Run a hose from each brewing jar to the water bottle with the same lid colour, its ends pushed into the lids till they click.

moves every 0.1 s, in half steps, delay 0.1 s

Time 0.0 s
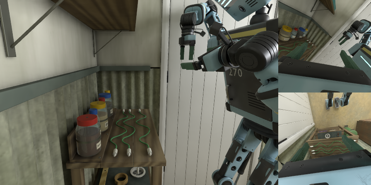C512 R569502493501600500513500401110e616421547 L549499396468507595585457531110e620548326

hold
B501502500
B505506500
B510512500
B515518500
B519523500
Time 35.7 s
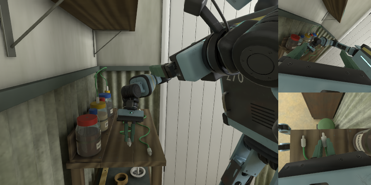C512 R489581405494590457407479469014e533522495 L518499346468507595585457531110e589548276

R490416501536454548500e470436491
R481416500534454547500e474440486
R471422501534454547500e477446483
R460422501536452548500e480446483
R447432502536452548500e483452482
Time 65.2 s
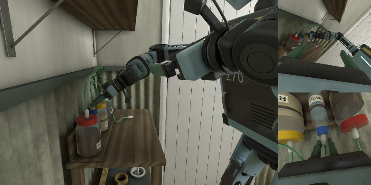C512 R445553431420558488514499401037e529493499 L519498346468507595585458532110e589548276

R517494503e505490510
R535482505502498497500e512480519
R564476507507494485500e519464526
R587474512513488472500
R586494535517484461500
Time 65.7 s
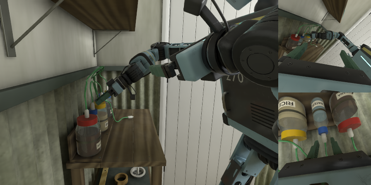C512 R456548433425564488517501401038e533486505 L519499346468507595585458532110e589547276

R573522565522482454500
R549536588524482454500
R531540600524482454500
R520540607523482453500e519490519
R517538608523482453500e507494507
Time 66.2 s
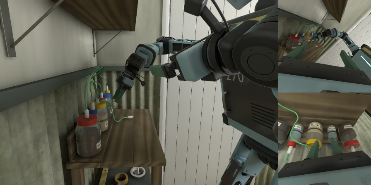C512 R471556457463593496537510408038e541480513 L519499346468507595585457531110e589548276

R516538607523480453500e498502499
R516538607522480454500e489510491
R517546605523480453500
R514552598523480456500e470536472
R514562587522482457500e464546463
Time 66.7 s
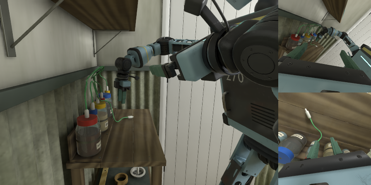C512 R476565482502599510555507417038e537485510 L519499346468507595585457532110e589548276

R512566574521484459500
R508560555519486467500
R505550536515488476500
R503536521509494486500
R501526513503498495500
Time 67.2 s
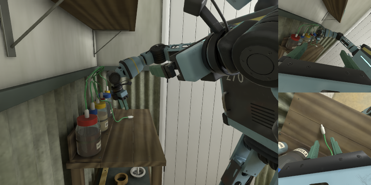C512 R478580498531591527567500425038e529496499 L518499346468507595585457532110e589548276

R500514507
R499506502502498501500
hold
R501500498
hold
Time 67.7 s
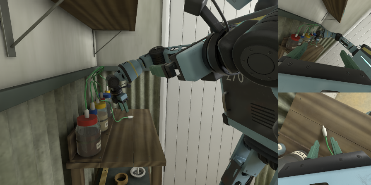C512 R478583499531591528567500426038e529497498 L519499346468507595585457532110e589548276

hold
hold
R508512505
R516526512
R525544520501498498500e514526518
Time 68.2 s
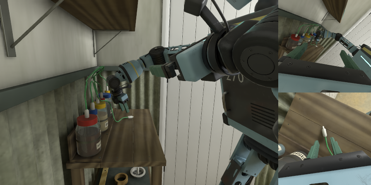C512 R481586501531591529568500426038e529498499 L519499346468507595585457531110e589548276

R528552523500496500500e516530520
R525546520
R513528513
R507520507
R505512503
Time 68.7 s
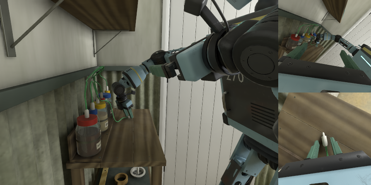C512 R485596504531591529569500427038e532504502 L518499346468507595585457532110e590548276

hold
hold
R500500500500500500462
hold
hold
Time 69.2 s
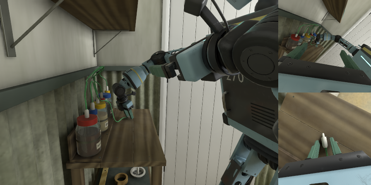C512 R486596505531591529569500427021e532504503 L519499346468507595585457532110e589548276

hold
hold
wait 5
R500480500499502502500
R500458500498506506500
R497432501494516525500
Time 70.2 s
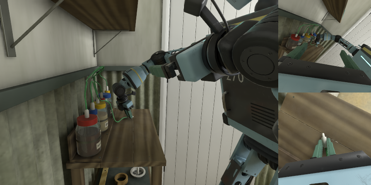C512 R486593505530591528568501427015e534501505 L518499346468507595585457532110e589548276

R498416499489526543500e571436587
R497404498486534553500e589442591
R494402498485536554500e596460580
R480402502485534554500
R466404505486534555500
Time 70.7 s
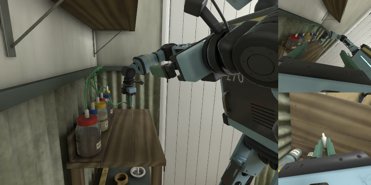C512 R483567505489598514538518409015e557488527 L519498346468507595585458531110e589547276

R452416508488536554500
R439422511486536555500
R428436514486534555500
R417446516486534555500
R409460516486534555500
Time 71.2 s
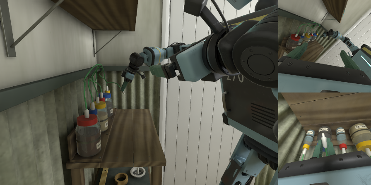C512 R468549508449585514500517401015e566489531 L519499346468507595585457531110e590548276

R409472516488532554500
R420486514487528546500
R439498511492522535500e468504483
R455504507495514523500
R469504504498508511500
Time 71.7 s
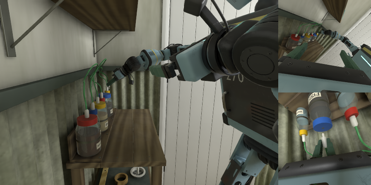C512 R446543512422558524471500404015e558490527 L518499346468507595585457532110e590547276

R486506503
hold
hold
hold
R500500500499500502500
hold
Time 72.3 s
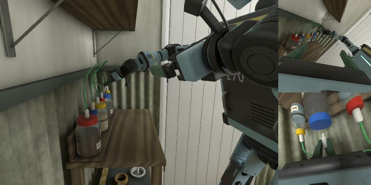C512 R444544512422557525469500405015e557491527 L519499346468507595585457532110e590547276

R500500500500500500500
hold
hold
R497508501
R495518504
R494526506
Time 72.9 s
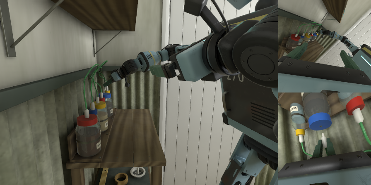C512 R444546512421556525469499405015e556491526 L519499346468507595585457532110e590547276

R495528504
R497524501
R499520502
R497514501
R497514501
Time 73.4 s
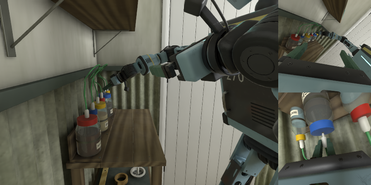C512 R443552513421556525469499405015e554494525 L519499346468507595585457532110e590547276

R497514501
R499514502
R500514500
R500516500
hold
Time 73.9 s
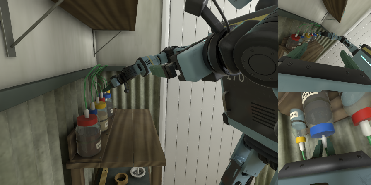C512 R443554513421556525469499405015e554495525 L519499346468507595585457532110e590547276

hold
R500516500500500496500
R500522500499500494500
R502532501497500493500
R502542501498500492500
R502546501496500491500
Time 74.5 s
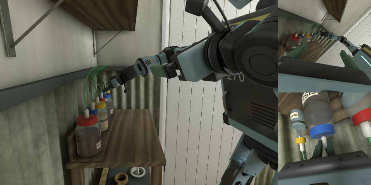C512 R443555513421556525469499405015e553495524 L519499346468507595585457531110e590547276

R502544501496500491500e486500491
R502546501497500489500e488500493
hold
hold
hold
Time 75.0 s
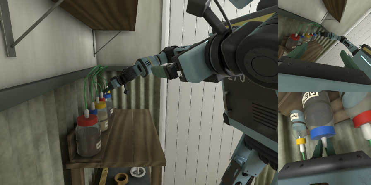C512 R443555513421555526469500405015e552495524 L519499346468507595585457531110e590548276

R502540501
R502532501496500491500
R500520500497498493500
R500508500
R499500502498500496500
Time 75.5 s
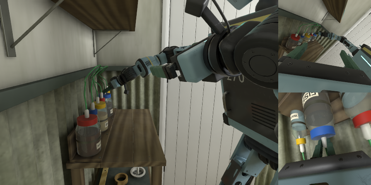C512 R443555513422557525469500405015e553495524 L519499346468507595585457532110e589548276

R499494502498500499500
R500492500500500500500
hold
hold
R500492500
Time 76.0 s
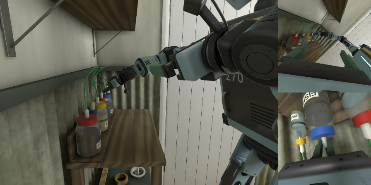C512 R443555513422558525469499405015e553494524 L518498346468507595585458532110e589548276

R500492500501500503523
R500494500
hold
hold
R503504499
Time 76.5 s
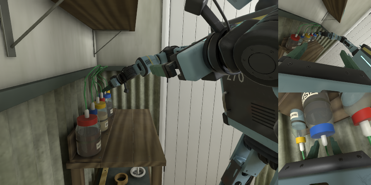C512 R443554513421556525469499405038e553494525 L519499346468507595585457532110e589548276

R515496495
R527484491
R546474484
R562470477499500497500
R575472471497500489500
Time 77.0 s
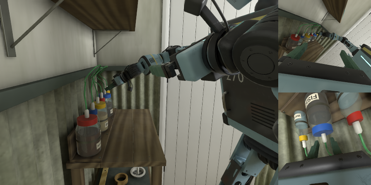C512 R452549509422557525469499405038e561493529 L519499346468507595585457531110e589548276

R581474466495500482500
R583478462492500479500
R584484463493500474500
R582486464493500474500
R573488466493500477500
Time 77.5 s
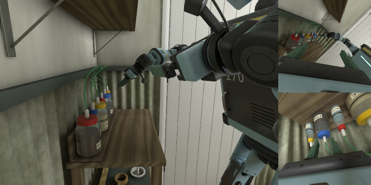C512 R475543500435573521469499405038e572491534 L519499346468507595585457531110e589548276

R558490472495500482500
R539494482496500488500
R520498491
R507500497499500497500
hold
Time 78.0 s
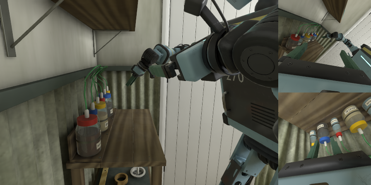C512 R484541495442579519469500405038e575491535 L519499346468507595585457531110e589548276

hold
hold
hold
hold
hold
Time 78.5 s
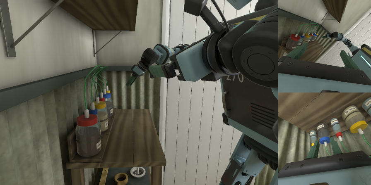C512 R484541495442579519469500405038e575491535 L519499346468507595585457532110e589548276

hold
hold
hold
hold
hold
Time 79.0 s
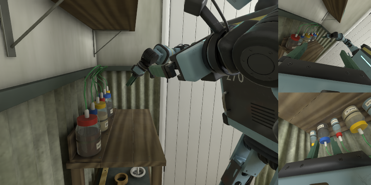C512 R484541495442579519469500405038e575491535 L519499346468507595585457532110e589548276

done
